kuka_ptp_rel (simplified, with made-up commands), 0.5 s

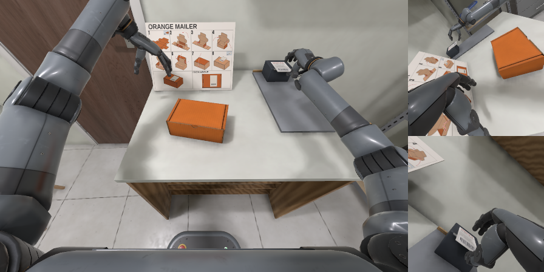R joints 45 55 -29 70 34 -22 30, 823 -413 920, 67 0 -75, 75 2 67, 48, tips 17 15 124, 26 79 125, 6 79 124, -16 80 121. L joints 80 42 -37 53 90 -96 -50, 703 208 951, 0 14 -99, -24 96 14, 96, tips 16 17 120, 29 -109 122, 6 -111 123, -18 -110 119. Torso joints 475. Base. Head 0 50. Camera 128 0 1225, 64 0 -77, 0 -100 0

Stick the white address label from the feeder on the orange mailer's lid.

R: PTP_REL {A1 8.49, A2 -4.70, A3 -6.71, A4 -14.41, A5 7.39, A6 5.81, A7 -7.06}
R: GRIP(48.0)
L: PTP_REL {A1 0.05, A2 -0.07, A3 -0.03, A4 -0.12, A5 -0.02, A6 0.01, A7 -0.04}
